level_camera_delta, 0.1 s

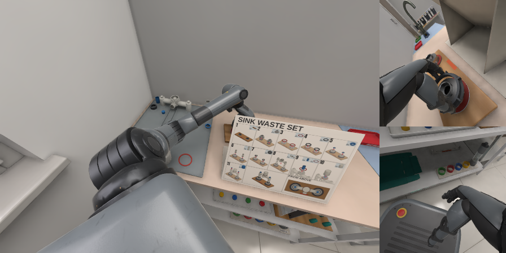R 152 982 -52, -52 85 8, 78 43 46, 96, tips 17 -13 122, 29 106 123, 6 107 125, -18 107 121. L 300 518 507, 1 100 -1, -96 1 26, 81, tips 16 3 124, 28 -94 125, 6 -95 125, -13 -42 57. Base. Head 54 46. Camera 1419, 0 72 70, 100 0 0

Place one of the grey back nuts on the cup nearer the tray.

Rt500500500i500500500m500500500r500500500 L500505500500500500485t505449494i498528499m500524497r500500500 B500500500 E499500
